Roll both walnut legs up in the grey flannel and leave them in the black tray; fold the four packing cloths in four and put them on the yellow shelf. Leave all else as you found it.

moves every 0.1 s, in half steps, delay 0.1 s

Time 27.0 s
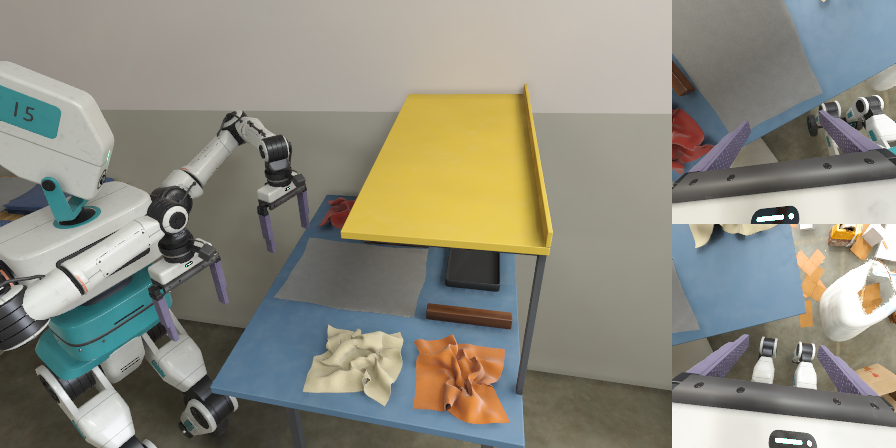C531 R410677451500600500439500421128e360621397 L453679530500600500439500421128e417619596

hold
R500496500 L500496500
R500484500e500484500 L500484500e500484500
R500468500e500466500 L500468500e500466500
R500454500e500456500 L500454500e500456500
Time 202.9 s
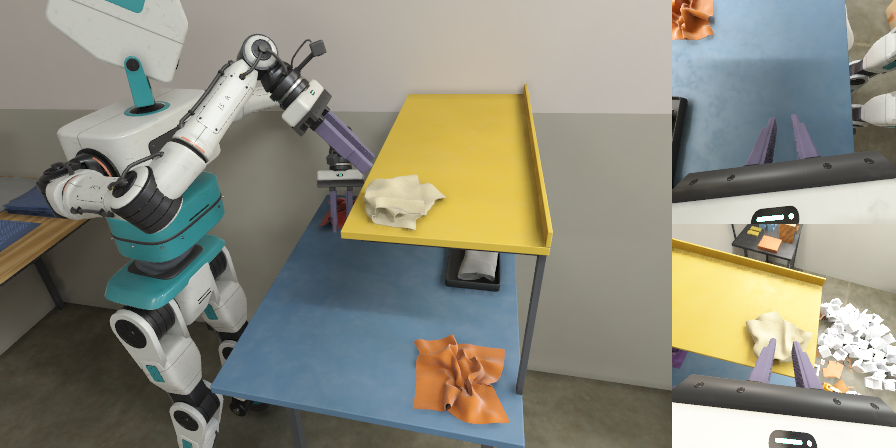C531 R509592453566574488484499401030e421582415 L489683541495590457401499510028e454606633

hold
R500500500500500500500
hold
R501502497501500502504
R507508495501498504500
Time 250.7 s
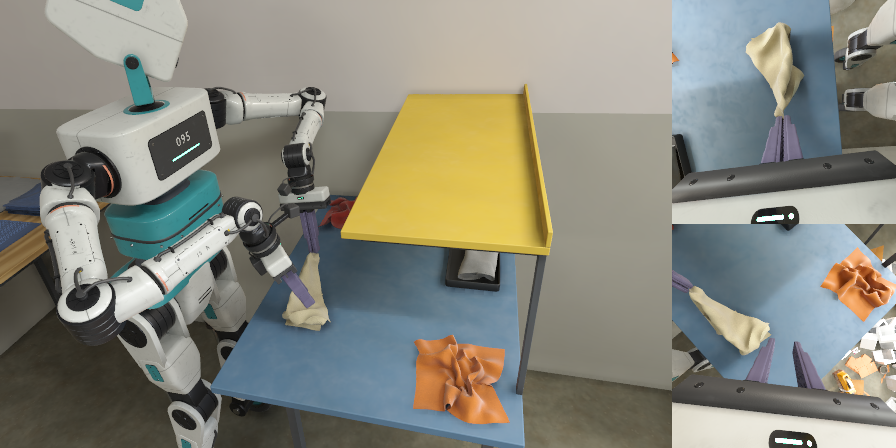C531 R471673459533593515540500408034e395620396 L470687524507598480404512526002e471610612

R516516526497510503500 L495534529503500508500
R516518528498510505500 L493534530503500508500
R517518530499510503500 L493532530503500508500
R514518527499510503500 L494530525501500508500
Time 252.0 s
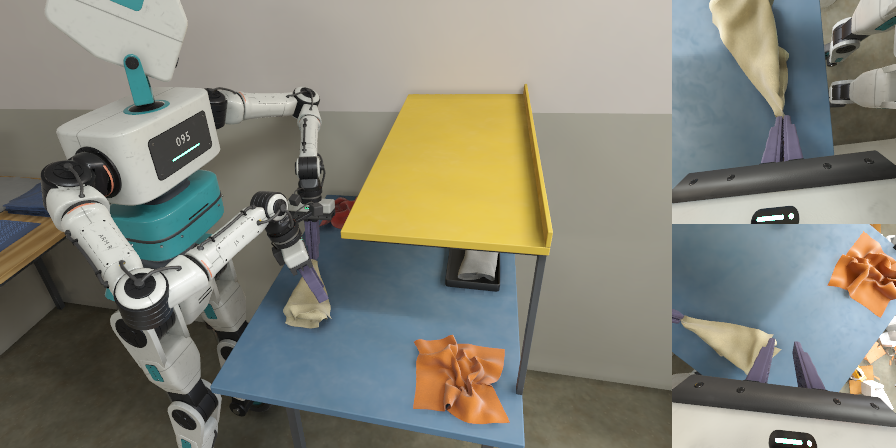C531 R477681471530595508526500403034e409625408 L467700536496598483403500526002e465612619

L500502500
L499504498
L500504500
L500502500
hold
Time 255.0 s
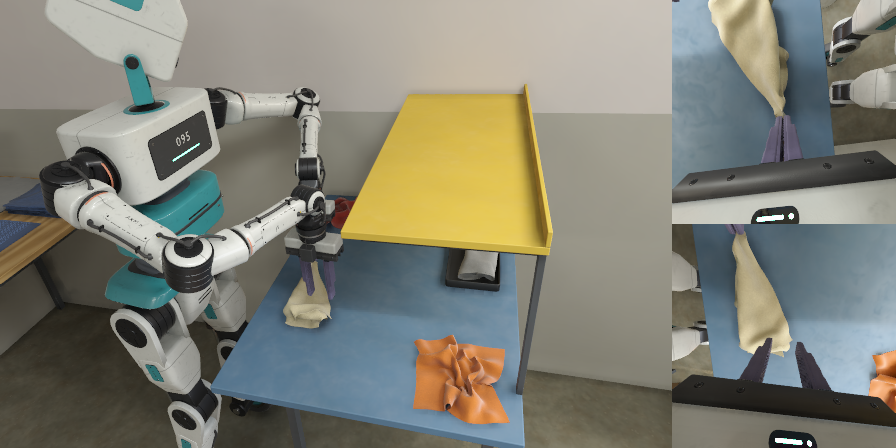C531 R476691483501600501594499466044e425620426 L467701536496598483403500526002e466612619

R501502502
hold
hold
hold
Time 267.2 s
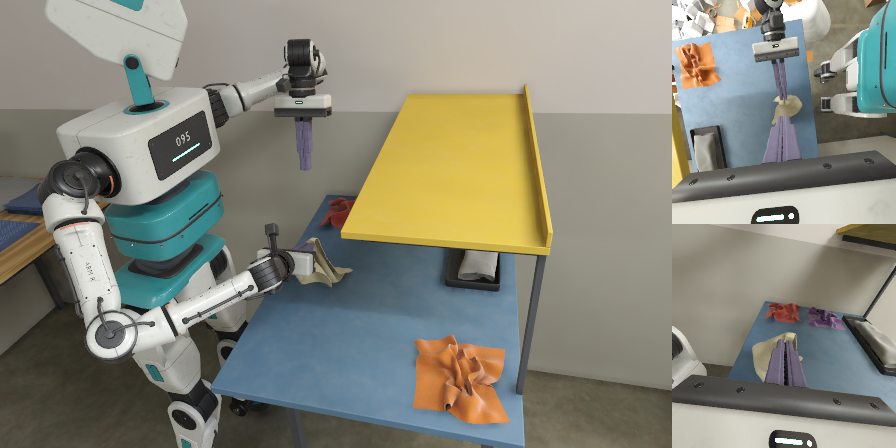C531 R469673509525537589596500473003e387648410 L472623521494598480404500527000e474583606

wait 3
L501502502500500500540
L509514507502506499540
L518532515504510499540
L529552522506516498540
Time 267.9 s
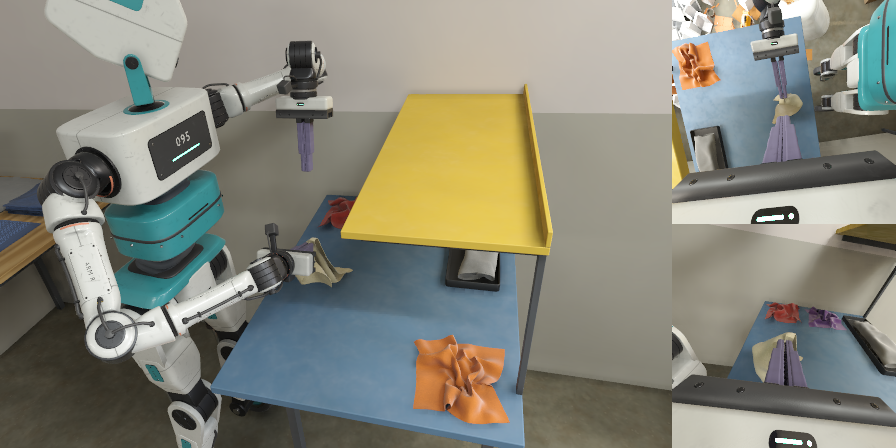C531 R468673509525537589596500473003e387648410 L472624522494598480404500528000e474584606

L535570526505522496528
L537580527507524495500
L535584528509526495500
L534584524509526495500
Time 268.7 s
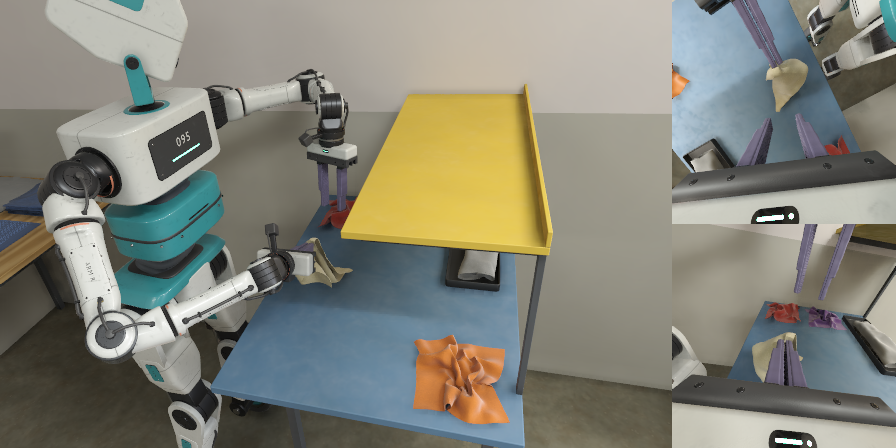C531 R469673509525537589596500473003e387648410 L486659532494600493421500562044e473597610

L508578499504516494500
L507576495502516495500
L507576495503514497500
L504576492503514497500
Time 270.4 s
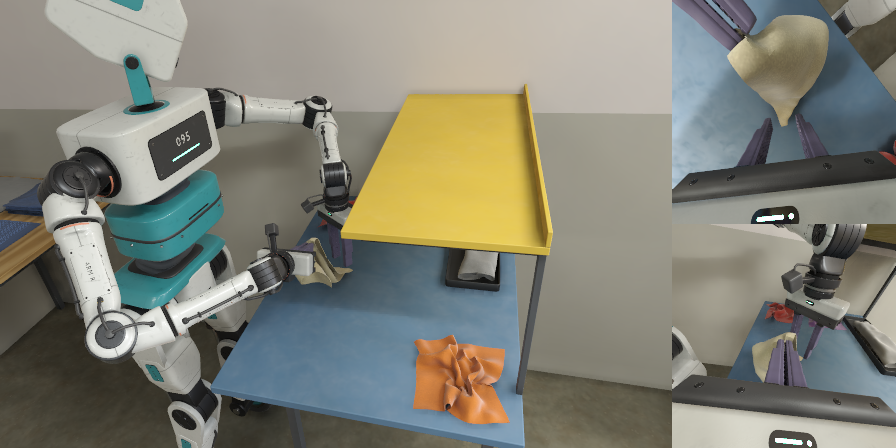C531 R468673509525537589596500473003e387648410 L488698528500600500440500580044e476614600

L502530499
L502530499
L502522499
L500516500
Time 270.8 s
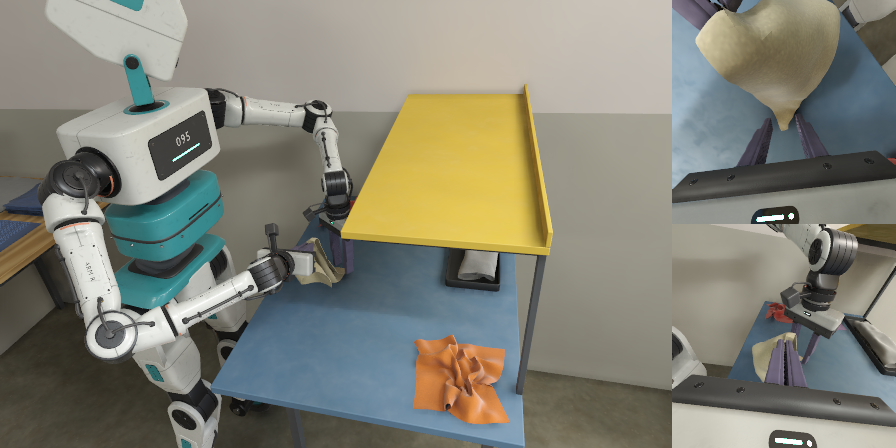C531 R469673509525537589596500473003e387648410 L489705528500600500440500580044e475617599

hold
hold
hold
L500502500
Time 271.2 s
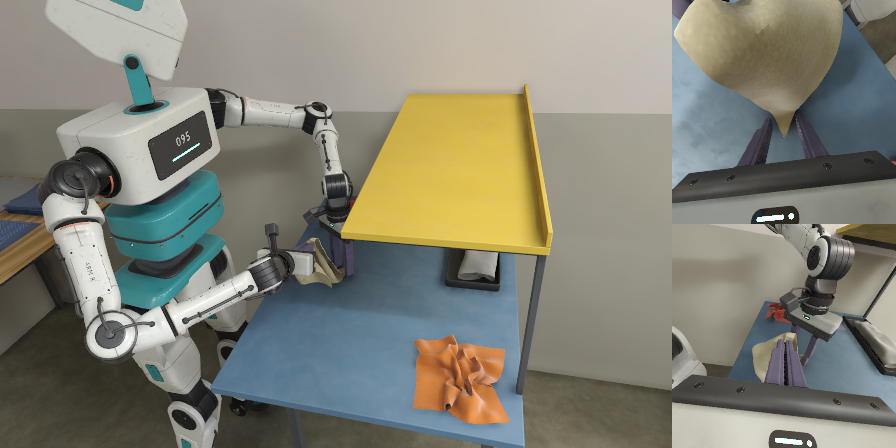C531 R469673509525537589596500473003e387648410 L489707528500600500440500580044e475618598

L500510500
L500516500
L500516500
L500514500
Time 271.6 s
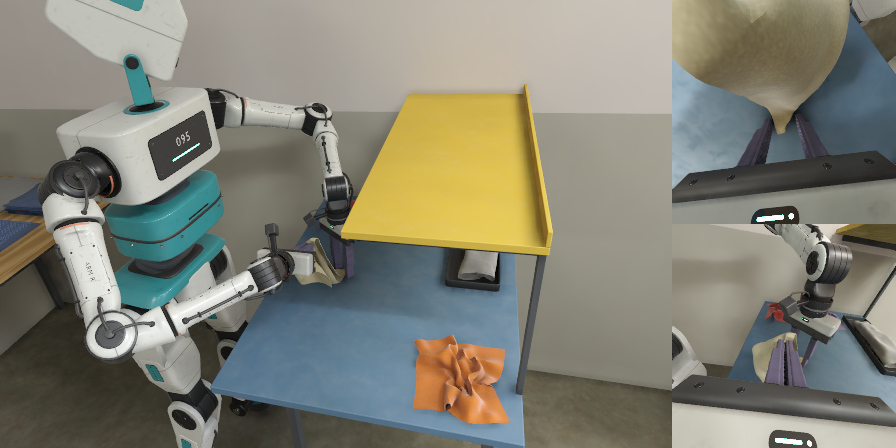C531 R469673509525537589596500473003e387648410 L489709528500600500440500580044e475618598

L498512501
hold
L498510501
hold
L498508501
L498508501500500500495
hold
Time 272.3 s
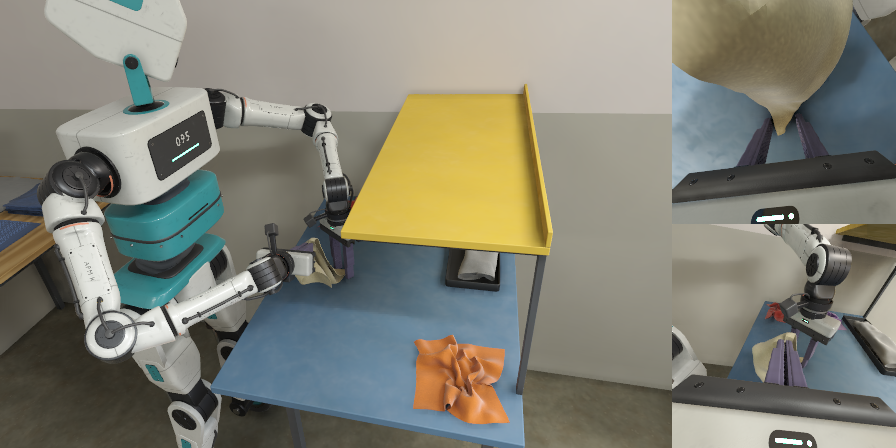C531 R468673509525537589596500473003e387648410 L489709528500600500440500580044e475619598

hold
hold
L498508501500500500496
hold
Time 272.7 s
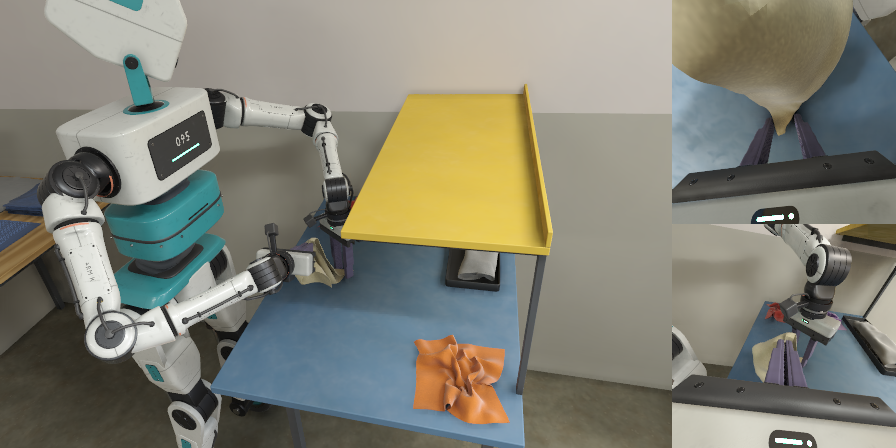C531 R468673509525537589596500473003e387648410 L489709528500600500440500580039e475619598

L498508501500500500495
hold
hold
L498506501
L498506501500500500496
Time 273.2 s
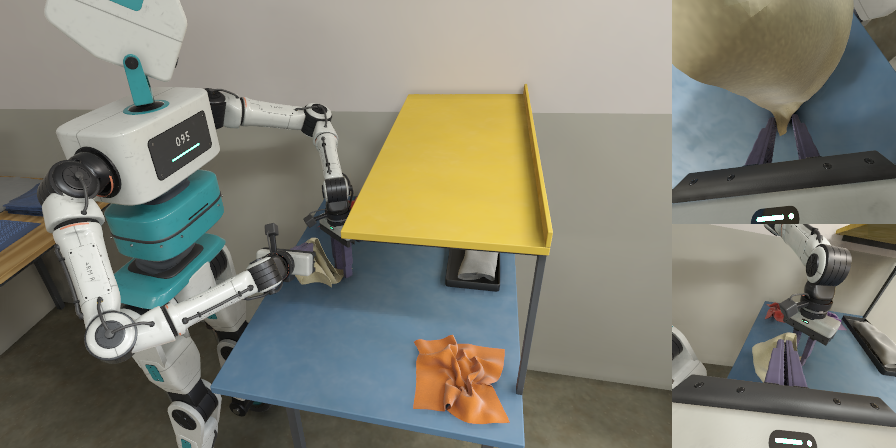C531 R468673509525537589596500473003e387648410 L489709528500600500440500580030e475619598

hold
hold
hold
L500508500500500500495
hold
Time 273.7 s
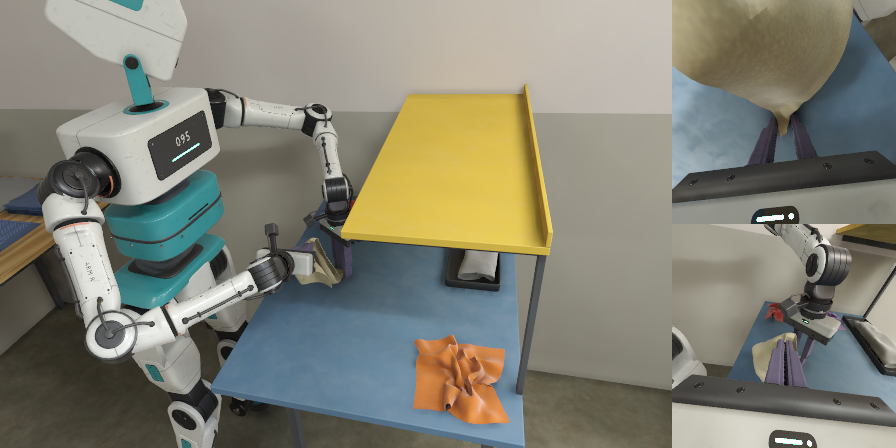C531 R468673509525537589596500473003e387648410 L489709528500600500440500580026e475619598

L499506503
hold
L499506503500500500496
hold
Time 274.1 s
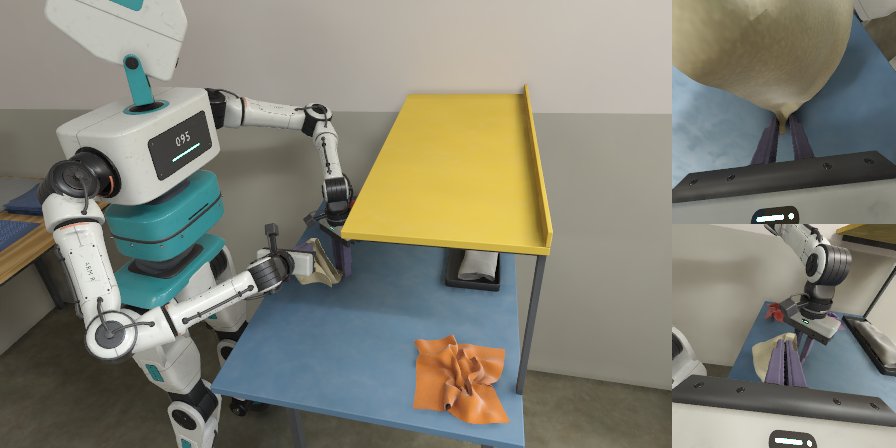C531 R468673509525537589596500473003e387648410 L489709527500600500440500580017e475619598

L500508500
hold
hold
hold
L499506503500500500495
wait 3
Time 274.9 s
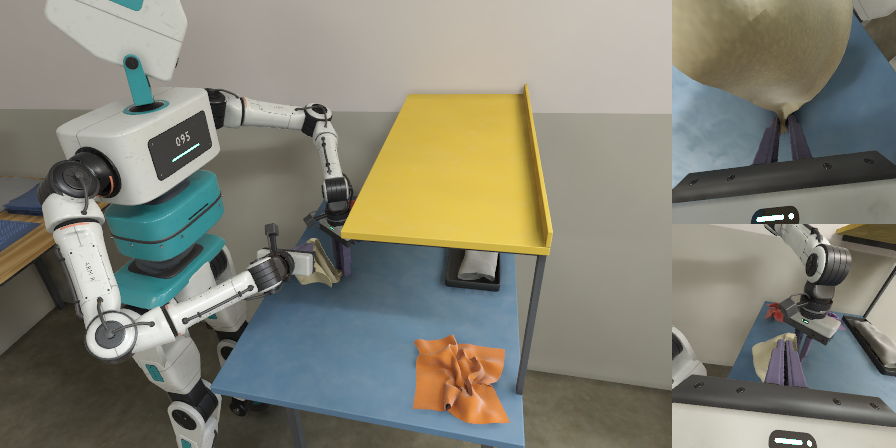C531 R468673509525537589596500473003e387648410 L488709528500600500440500580016e475619598

hold
L500508500
L500508500500500500494
L500506500500500500494
L499508503500500500495
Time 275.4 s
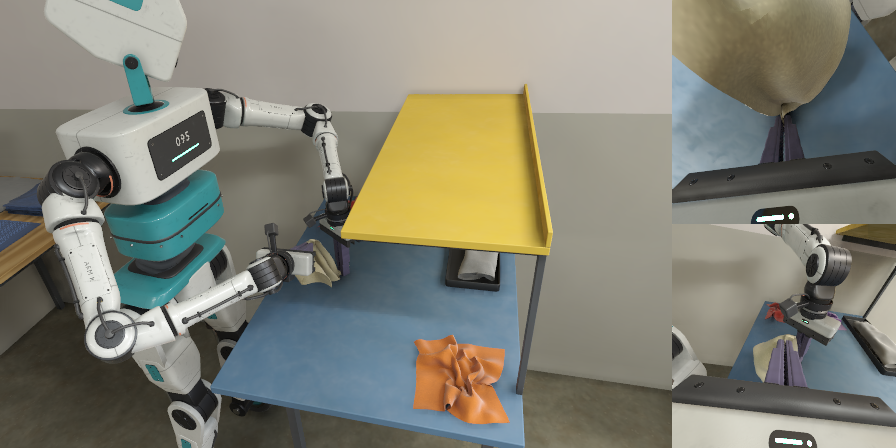C531 R468672509525537589596500473003e387648410 L489709527500600500440500580004e475619598

hold
L499506503
hold
hold
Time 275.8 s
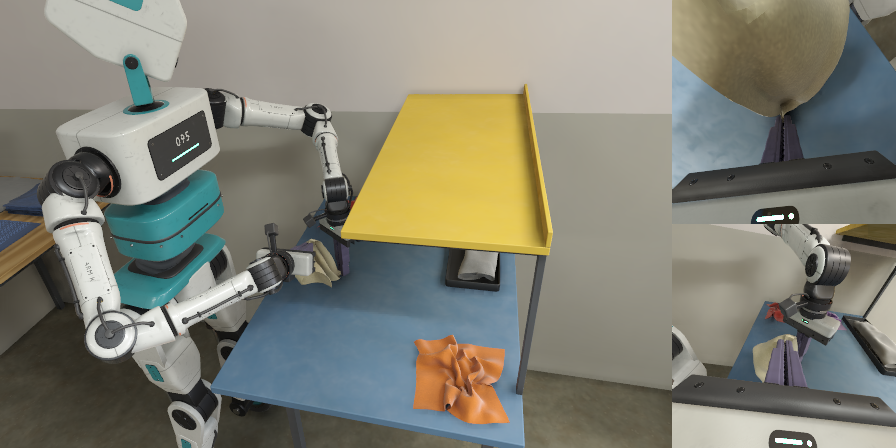C531 R468673509525537589596500473003e387648410 L489709527500600500440501580003e475619598

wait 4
L499504503
L499498503
L499488503
L500472506500494500500
L500454513500488500500
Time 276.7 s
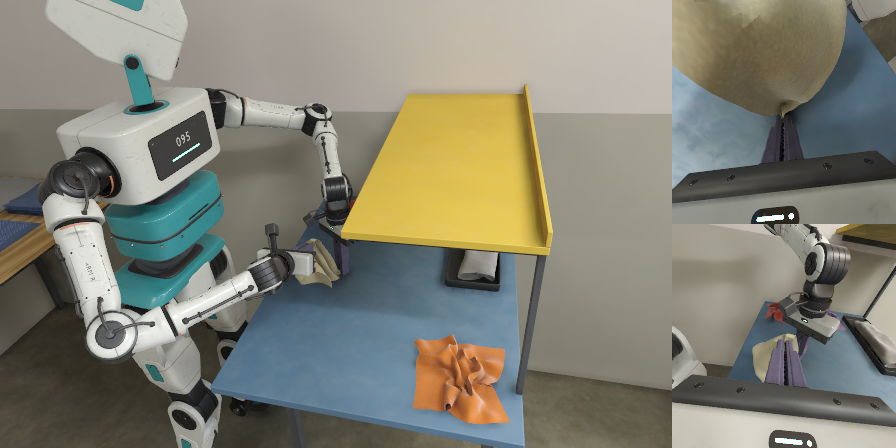C531 R469673509525537589596500473003e387648410 L488708528500600500440500580003e475618599

L498436524501484502500
L496420531501482502500
L492414526501482502500
L489412517499482503500
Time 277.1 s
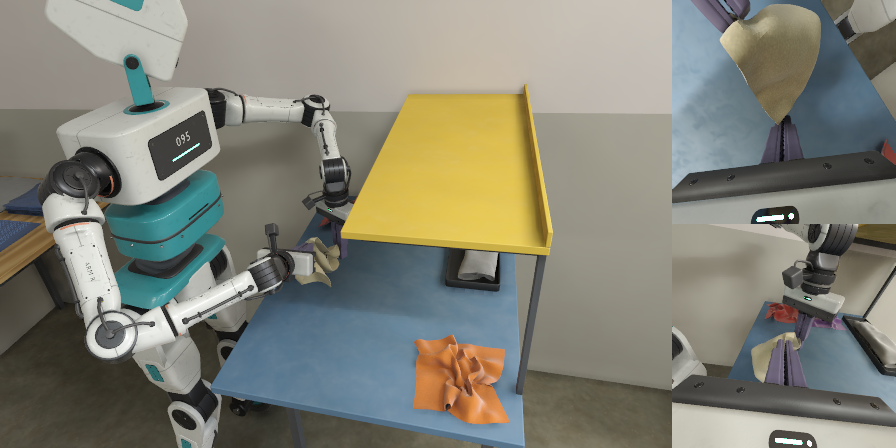C531 R469673509525537589596500473003e387648410 L488695533500600500432500573003e474613605

L486412509496480506500
L484412502494478506500e493462522
L482412498492478507500
L482410498492478507500
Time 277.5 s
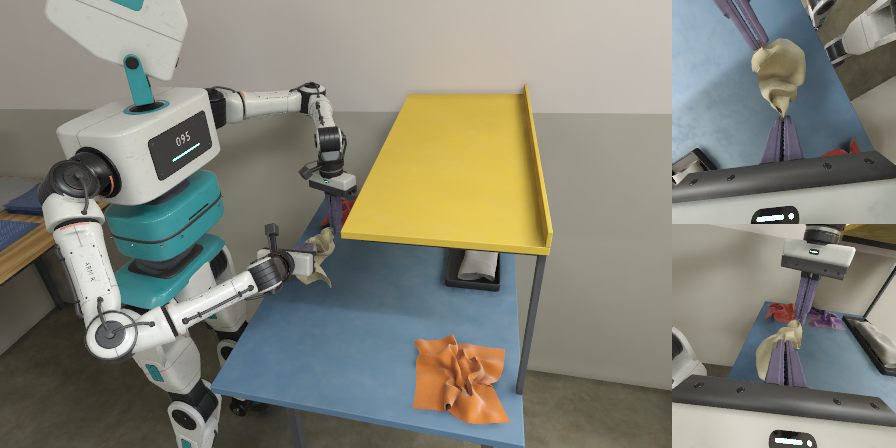C531 R469673509525537589596500473003e387648410 L485676535498600496421501562003e472605611

L484412497492478507500
L483414493492480507500
L481414488492480507500
L479414482493480505500
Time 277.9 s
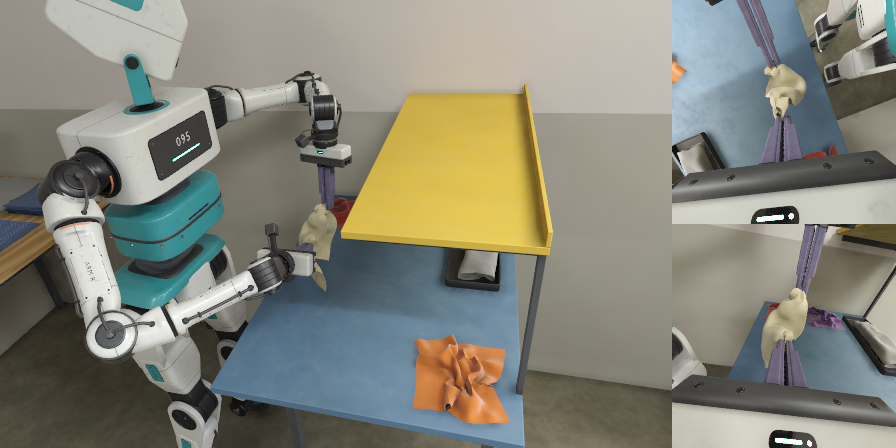C531 R468673509525537589596500473003e387648410 L481656534495599489413501549003e471599615

L476416473495480504500e509462484
L473420465495482504500
L477432466495482504500
R500500500500500500540 L484446472492482503500
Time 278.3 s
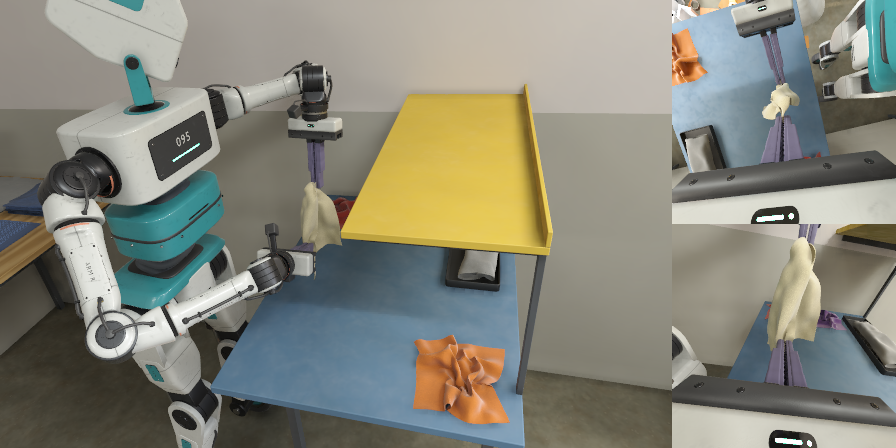C531 R468673509525537589596500473003e387649410 L476638529494598484406500535003e472591612

R500498500500500500540 L492464484494488502500
R499496498500500500540 L497478492
R499498498500500500540 L499486496
R499498498500500500535 L499490498
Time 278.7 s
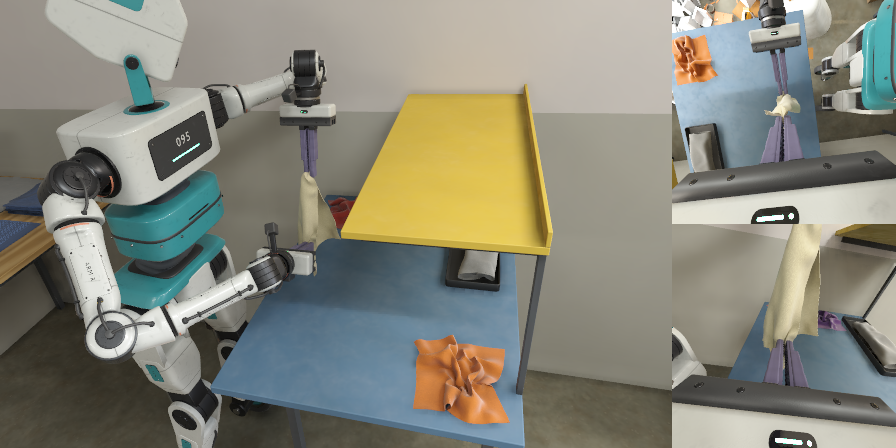C531 R468672509525537589596500473016e387648410 L474629525494598480404500527003e473588609

R499498496 L499492498
R498498494 L499492498
R497500486 L501490497
R493502475 L501488497
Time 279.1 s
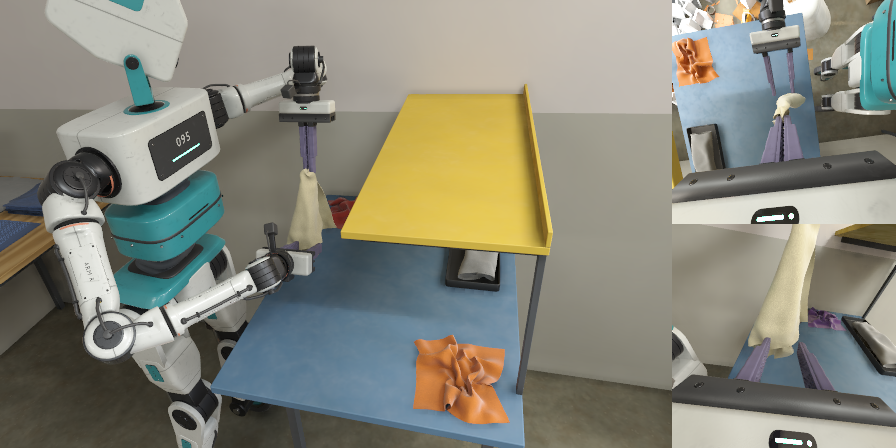C531 R468671508525537589596500473051e387648409 L473627524494598480404500527003e474587608

R487502458 L499486498
R485500446 L497486499
R483500440 L499486498
R483502440 L500488500
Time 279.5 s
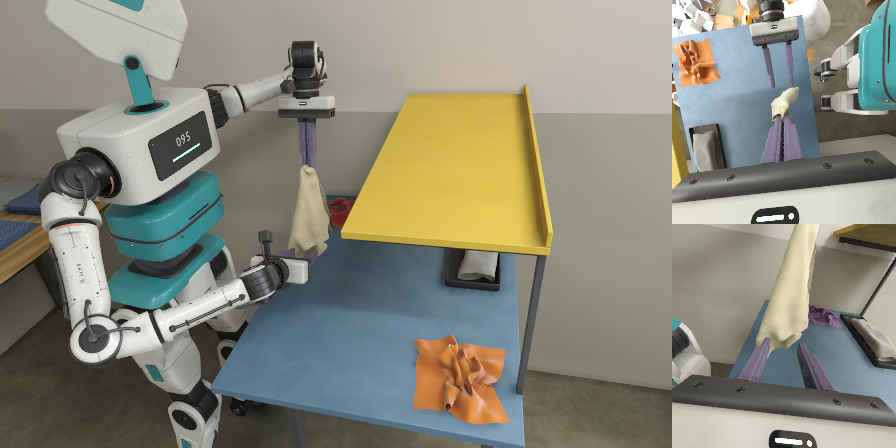C531 R466672500525537589596500473051e382647406 L473624524494598480404500527003e474586607

R487502451 L500492500
R491502467 L500494500
R497500484
hold
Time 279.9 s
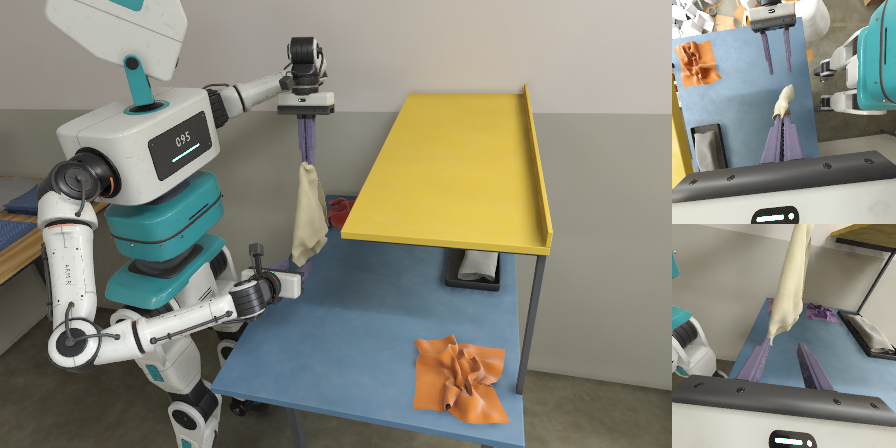C531 R463672489525537589596500473051e376645402 L473622524494598480404500527003e474585607

R500500500
hold
hold
hold
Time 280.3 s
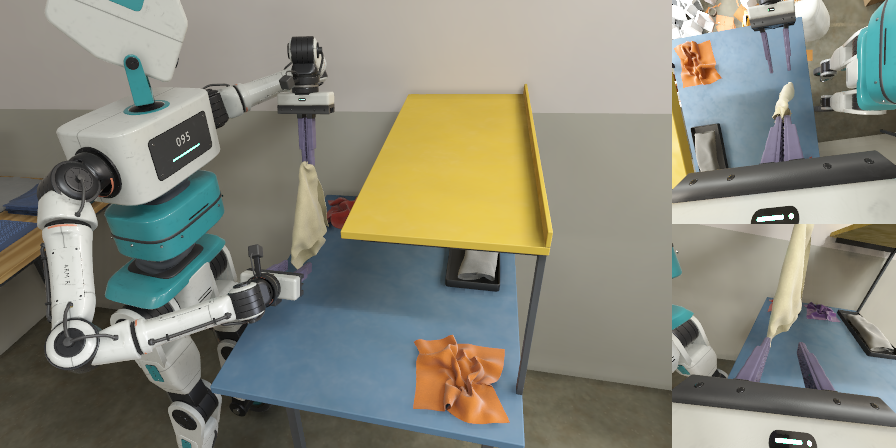C531 R463672489525537589596500473051e375645402 L473622524494598480404500527003e474585607

hold
hold
hold
hold
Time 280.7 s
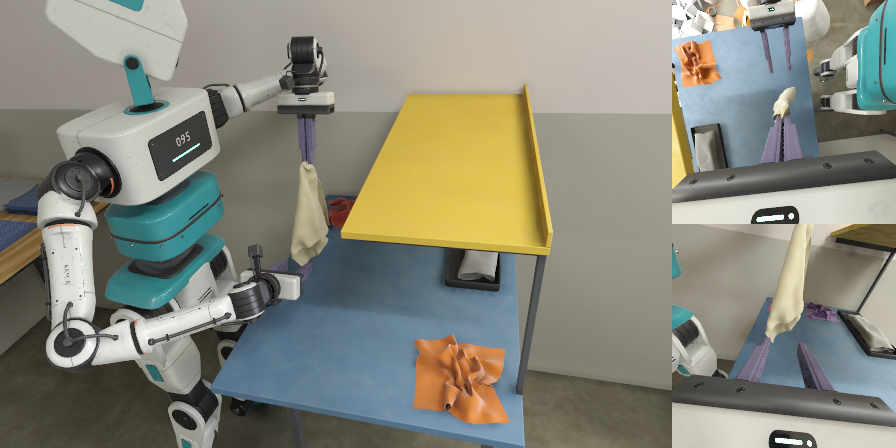C531 R463672489525537589596500473051e375645402 L473622524494598480404500527003e474585607

hold
hold
hold
hold
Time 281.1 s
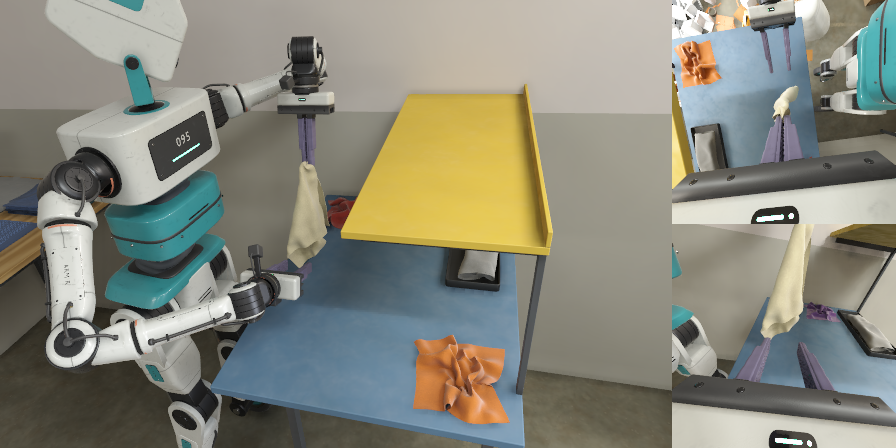C531 R463672489525537589596500473051e375645402 L473622524494598480404500527003e474585607

hold
hold
hold
hold
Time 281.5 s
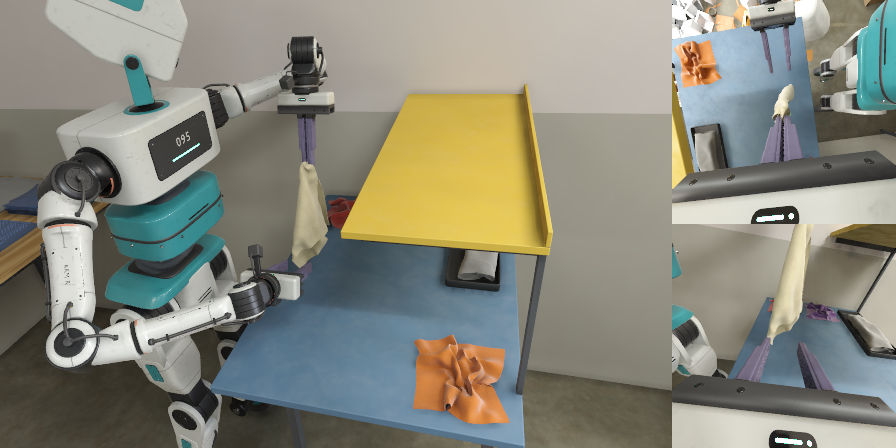C531 R463672489525537589596500473051e375645402 L473622524494598480404500527003e474585607

hold
hold
hold
hold
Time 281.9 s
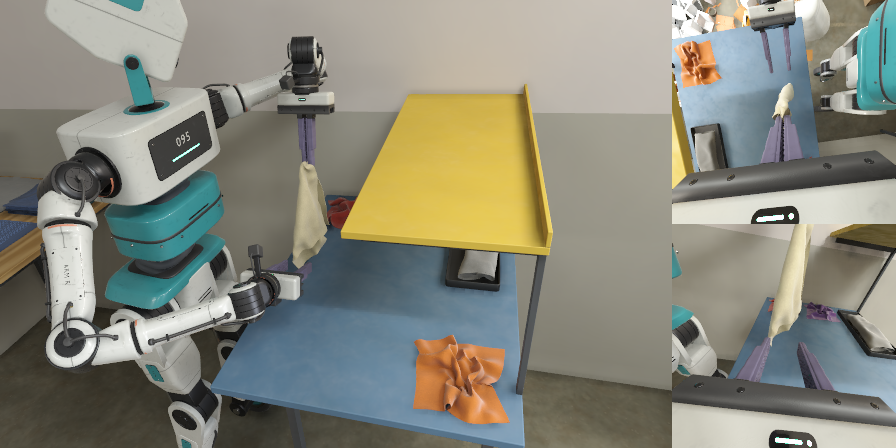C531 R463672489525537589596500473051e375645402 L473622524494598480404500527003e474585607

hold
hold
hold
hold
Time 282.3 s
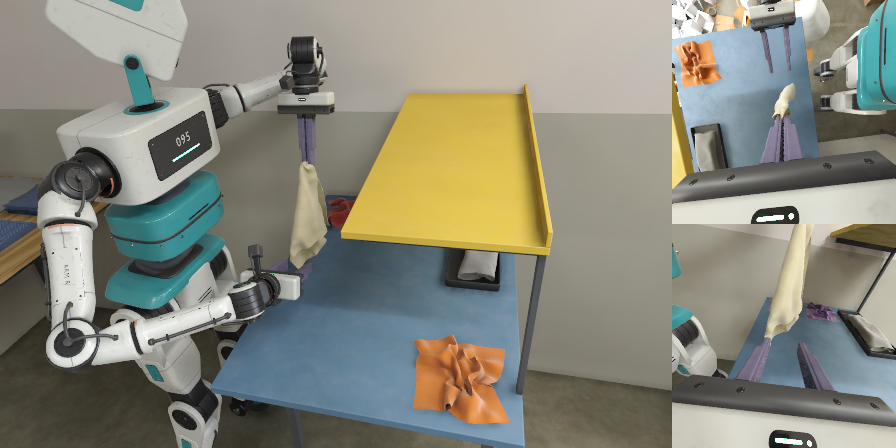C531 R463672489525537589596500473051e375645402 L473622524494598480404500527003e474585607

hold
hold
hold
hold
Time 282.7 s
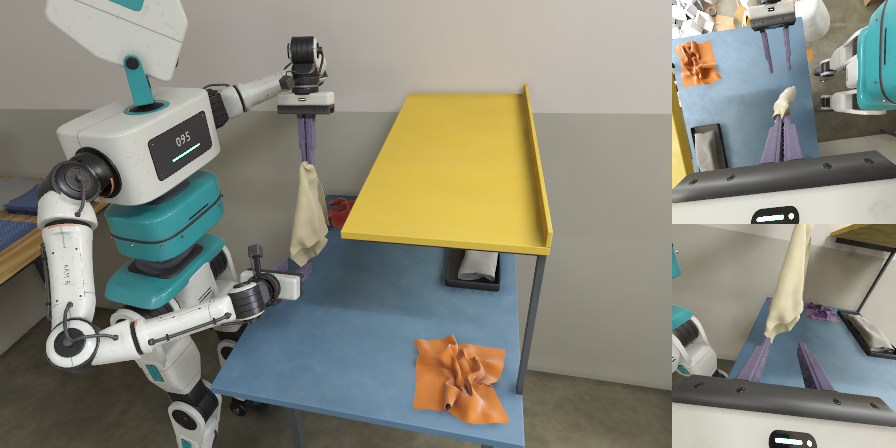C531 R463672489525537589596500473051e375645402 L473622524494598480404500527003e474585607

hold
L500500500502506499500
R501500502 L500500500501512497500
R501500504 L500500500501518497500
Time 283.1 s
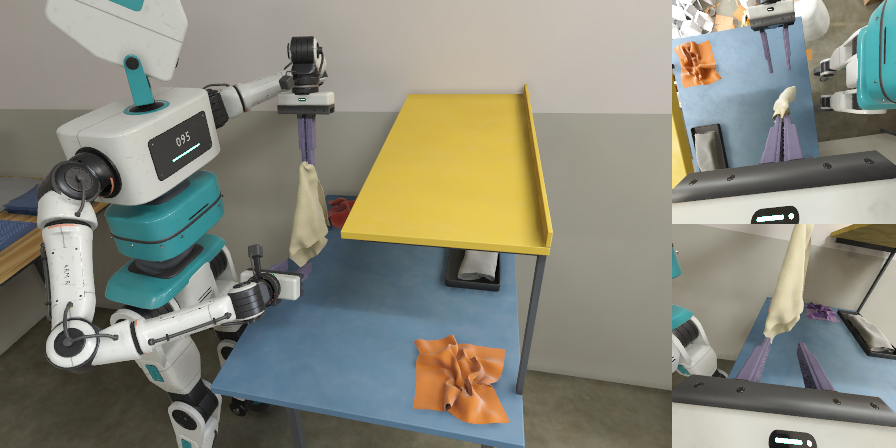C531 R463672489525537589596500473051e375645402 L473622524494598480404500529003e474585606

R501500504 L500502500501522497500
R501500504 L500502500503526497500
R503502503 L500502500502530495500
R503502503 L498502501502530495500
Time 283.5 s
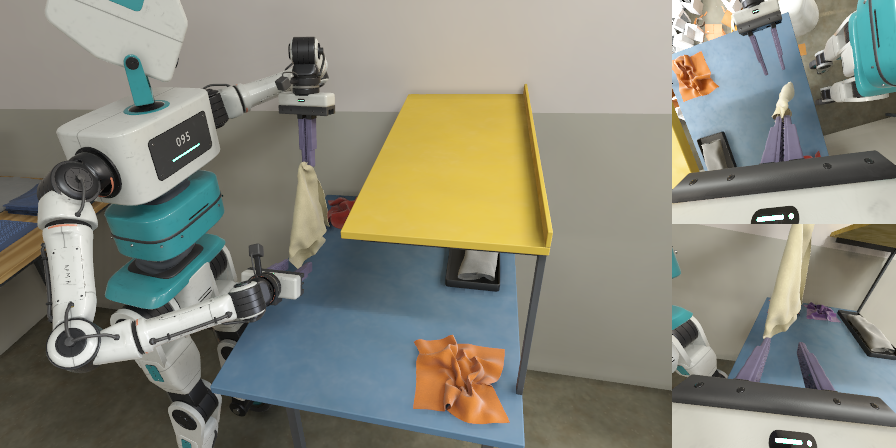C531 R463672489525537589596500473051e376645403 L473622524493598482409501541003e475585604

R502500506 L499502503503530497500e504496492
R502500506 L501500502503530497500
R501500504 L500500500502530495500
R501502504 L500502500502530495500e501490491
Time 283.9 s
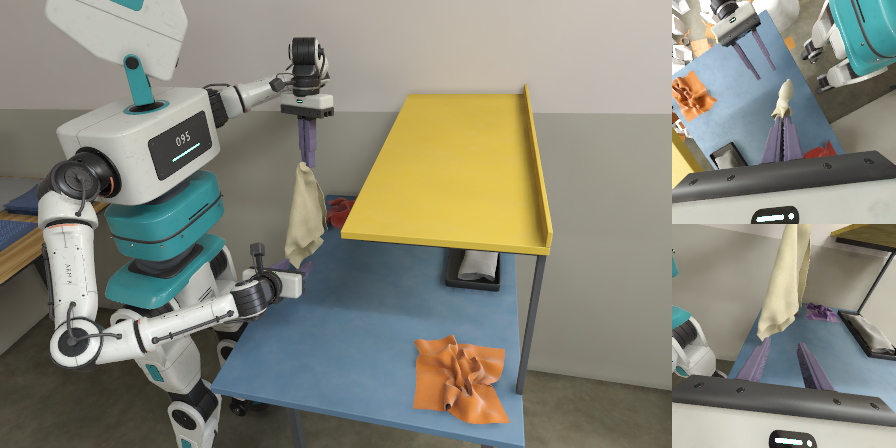C531 R464672490525537589596500473051e377645403 L473623524493599486421503561003e476585602

R502500506 L500502500502530495500e499482496
R502500506 L500500500502530495500
R501500504 L501502502503530497500
R501502504 L501502502503530497500e499486496
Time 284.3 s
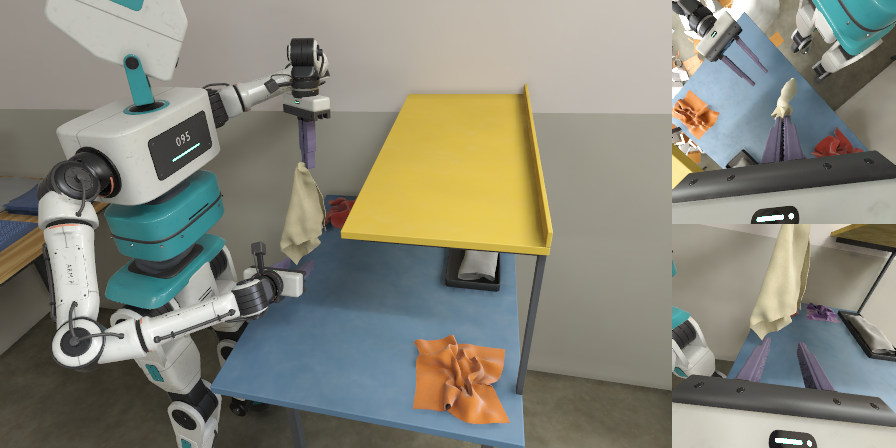C531 R464672491525537589596500473051e377646404 L473623524493599490436504577003e476583601

R501500504 L500502500503530497500e496478501
R501500504 L500500500501530496500
R501500504 L501500502501530496500
R503502503 L501502502503530497500
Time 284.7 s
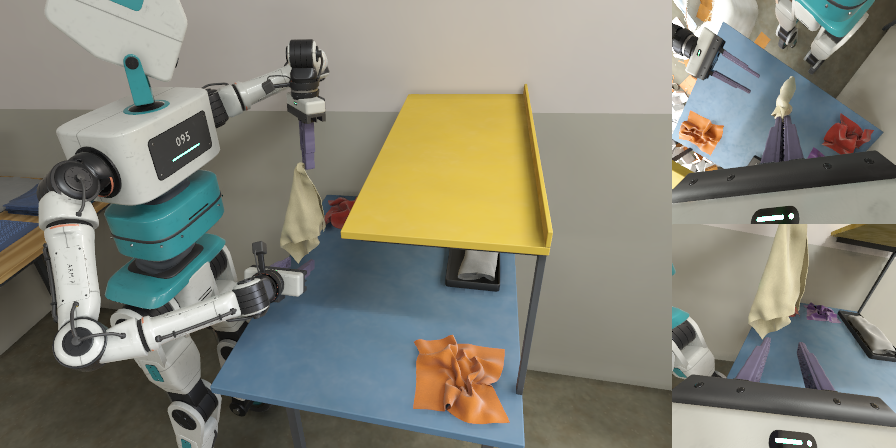C531 R464672492525537589596500473051e378646404 L473623524494600493458504591003e476580600

R504500505 L500502500503530497500e500488494
R501500504 L500502500502530495500e495478498
R501500504e505494496 L500500500502530495500
R501502504e506494498 L501500502503530497500
